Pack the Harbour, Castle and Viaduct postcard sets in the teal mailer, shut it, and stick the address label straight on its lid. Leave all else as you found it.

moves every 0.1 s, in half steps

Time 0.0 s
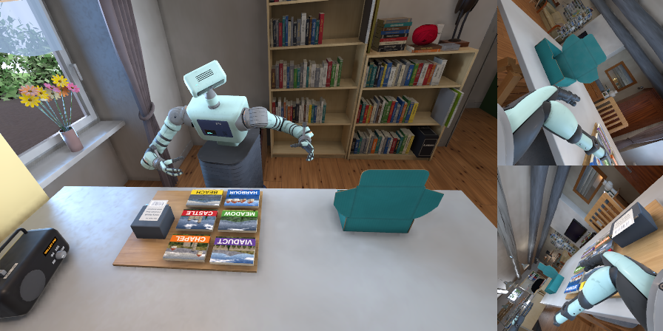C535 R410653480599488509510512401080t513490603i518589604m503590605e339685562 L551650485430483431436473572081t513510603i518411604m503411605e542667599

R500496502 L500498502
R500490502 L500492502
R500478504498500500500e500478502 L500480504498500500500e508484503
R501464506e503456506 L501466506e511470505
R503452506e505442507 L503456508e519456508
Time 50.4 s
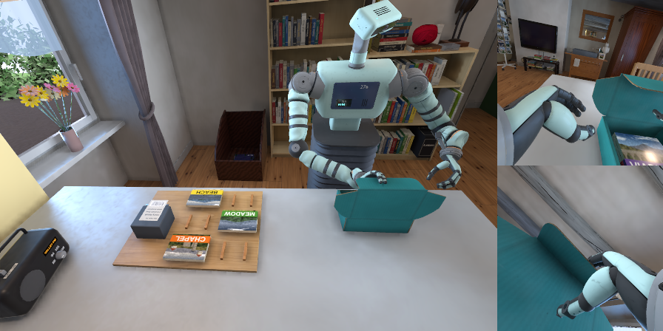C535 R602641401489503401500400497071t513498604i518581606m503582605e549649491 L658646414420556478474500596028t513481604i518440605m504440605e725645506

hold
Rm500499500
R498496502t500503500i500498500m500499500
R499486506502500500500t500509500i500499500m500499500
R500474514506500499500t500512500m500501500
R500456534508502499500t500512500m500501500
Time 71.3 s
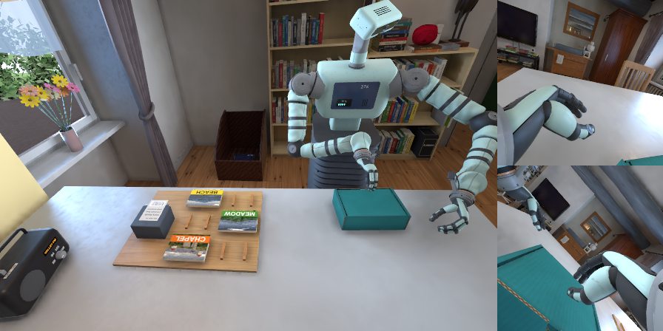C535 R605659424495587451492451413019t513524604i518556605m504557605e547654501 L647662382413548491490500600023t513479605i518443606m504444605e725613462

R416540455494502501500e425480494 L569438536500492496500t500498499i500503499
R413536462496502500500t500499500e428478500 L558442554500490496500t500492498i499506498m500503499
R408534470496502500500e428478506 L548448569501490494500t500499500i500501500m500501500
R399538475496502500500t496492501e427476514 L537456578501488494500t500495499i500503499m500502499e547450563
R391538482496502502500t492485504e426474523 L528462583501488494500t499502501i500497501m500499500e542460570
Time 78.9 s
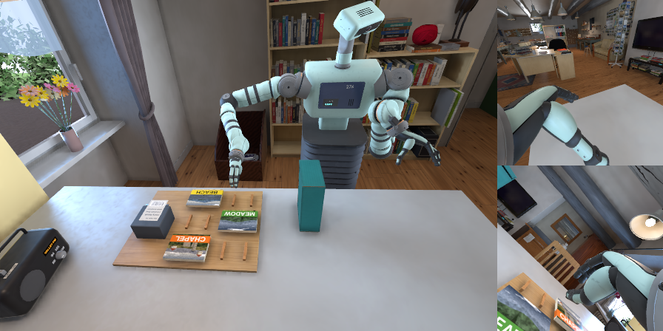C535 R478644426490572431490430429023t512522605i518557605m504557606e469604541 L628618405491577437401500514081t513518599i517406602m504402600e636644472

B496445502
B495440502
B494436502
B494434502
B494433501
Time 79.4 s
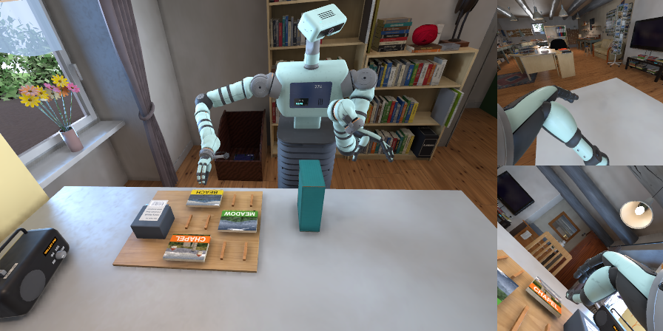C535 R442645435491572431491430429023t512522605i518557605m504557606e437604548 L593618415491577436401500514081t513518599i517406602m504402600e604644481

B494434501
B495436502
B495440502
B495444502
B496450502
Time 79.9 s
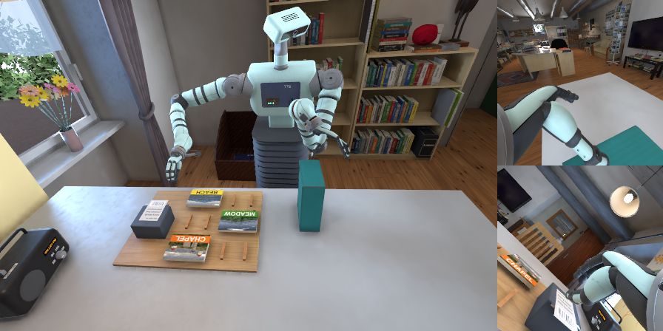C535 R413645442491572431491430429023t512522605i518557605m504557606e404604557 L564618423492577437401500513081t513518599i517406602m504402600e571644490

B497458501
B497466501
B498475501
B499484500
hold
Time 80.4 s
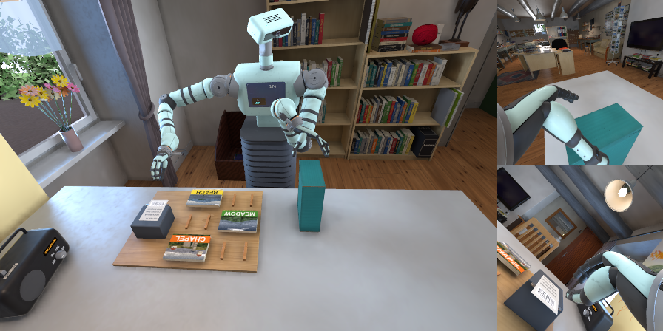C535 R396645446491572431491430429023t512522605i518557605m504557606e387604560 L547618428492577436401500513081t513518599i517406602m504402600e555644495

hold
hold
hold
hold
hold
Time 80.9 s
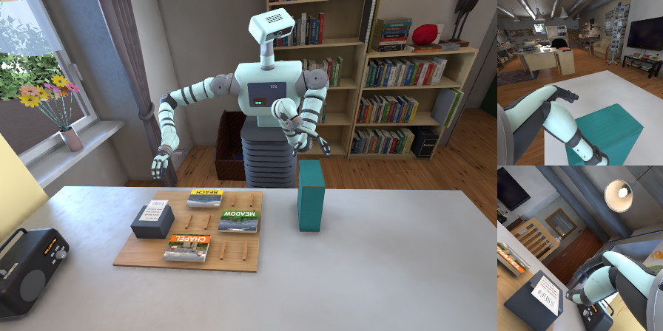C535 R397644446491572431491430429023t512522605i518557605m504557606e387604561 L548618428492577436401500513081t513518599i517406602m504402600e555644495

R500498502
hold
hold
hold
L504506498
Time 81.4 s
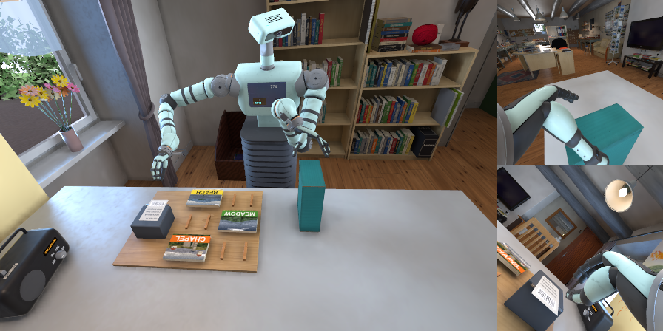C535 R397645446491572431491430429023t512522605i518557605m504557606e387604560 L548618427492577436401500513081t513518599i517406602m504402600e555644495

L503518494
L507534489
L508544485
L507544487
L503538494
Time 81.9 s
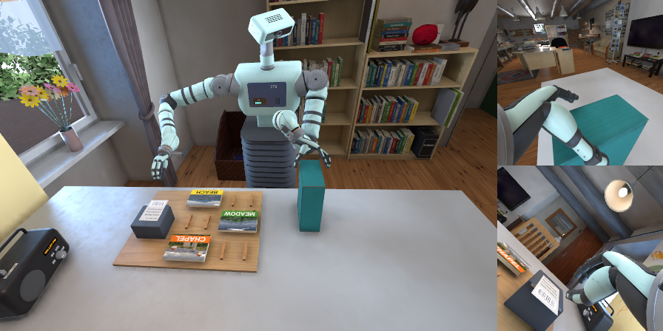C535 R397645446491572431491430429023t512522605i518557605m504557606e387604560 L549629424492577436401500513081t513518599i517406602m504402600e562647496

L502530500e512512513
L502522500e503510512
hold
L502500502
L502498502
hold
Lt500497502i501504502m500502502
